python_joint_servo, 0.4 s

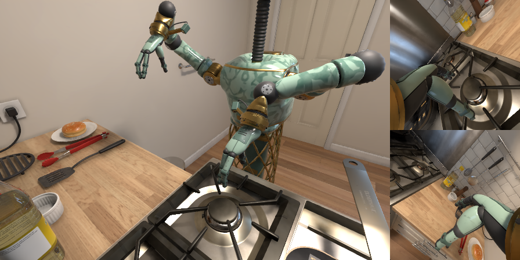R joints 153 51 69 96 106 88 -138, 391 -211 323, 0 0 -100, 100 0 0, 81, tips 13 -10 103, 18 89 104, 3 90 105. L joints 126 39 56 107 77 55 -110, 469 137 135, 3 0 -100, -100 5 -3, 81, tips 13 10 103, 18 -89 104, 4 -89 105. Torso joints 731. Camera 802 297 452, -67 -56 -48, -63 78 -3
right.servo_j([2.668, 0.884, 1.201, 1.679, 1.848, 1.528, -2.405])
right.gripper.move(0.081)
right.move_thumb(0.013, -0.010, 0.103)
right.move_index(0.018, 0.089, 0.104)
right.move_middle(0.003, 0.090, 0.105)
left.servo_j([2.200, 0.675, 0.970, 1.864, 1.336, 0.954, -1.914])
left.gripper.move(0.081)
left.move_thumb(0.013, 0.010, 0.103)
left.move_index(0.018, -0.089, 0.104)
left.move_middle(0.004, -0.089, 0.105)
torso.move(0.731)

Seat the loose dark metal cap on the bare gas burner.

right.servo_j([2.667, 0.883, 1.200, 1.678, 1.847, 1.527, -2.405])
left.servo_j([2.217, 0.683, 0.973, 1.880, 1.351, 0.967, -1.918])
